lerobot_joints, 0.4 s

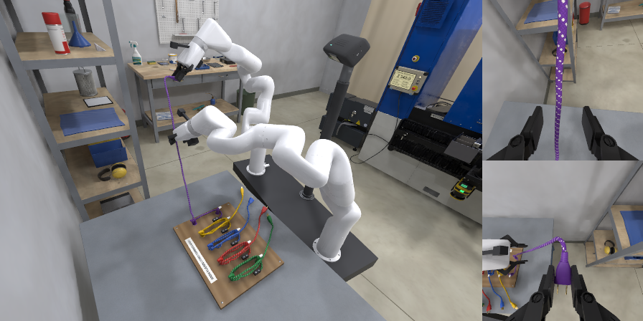R joints -121 34 140 88 -26 75 2, 512 -392 563, 67 12 -73, 18 -98 0, 23. L joints 14 28 39 80 -1 32 -36, 576 -203 338, 32 -67 -67, -95 -27 -18, 56. Camera 770 698 858, -41 -72 -56, -89 45 8
{"right_j1.pos": -121.2, "right_j2.pos": 34.4, "right_j3.pos": 139.9, "right_j4.pos": 88.0, "right_j5.pos": -25.5, "right_j6.pos": 74.6, "right_j7.pos": 1.7, "right_grip.pos": 26, "left_j1.pos": 13.6, "left_j2.pos": 27.8, "left_j3.pos": 38.9, "left_j4.pos": 79.9, "left_j5.pos": -0.9, "left_j6.pos": 32.1, "left_j7.pos": -36.2, "left_grip.pos": 63}

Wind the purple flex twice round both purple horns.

{"right_j1.pos": -121.4, "right_j2.pos": 34.6, "right_j3.pos": 140.2, "right_j4.pos": 88.2, "right_j5.pos": -25.7, "right_j6.pos": 74.4, "right_j7.pos": 2.0, "right_grip.pos": 0, "left_j1.pos": 13.5, "left_j2.pos": 27.8, "left_j3.pos": 39.0, "left_j4.pos": 80.1, "left_j5.pos": -0.8, "left_j6.pos": 31.8, "left_j7.pos": -36.2, "left_grip.pos": 18}
